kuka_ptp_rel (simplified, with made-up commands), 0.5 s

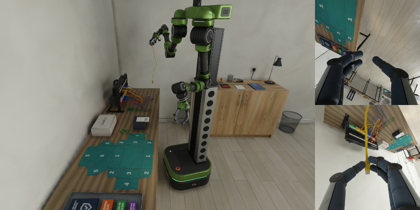R joints 92 43 95 55 -105 -161, 231 -741 1400, 62 37 -69, -48 88 5, 6, tips 0 -13 144, 12 9 146, -12 12 147. L joints 33 -23 128 -28 -111 -35, 281 426 1052, 33 34 -88, -94 6 -33, 22, tips 0 20 146, 12 -19 147, -12 -19 147. Torso joints 836. Base. Camera 662 1357 1706, -21 -86 -46, -97 24 -1

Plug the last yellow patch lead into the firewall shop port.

R: PTP_REL {A1 0.41, A2 1.10, A3 -2.06, A4 0.01, A5 0.97, A6 -1.96}
R: GRIP(0.0)
L: GRIP(21.8)
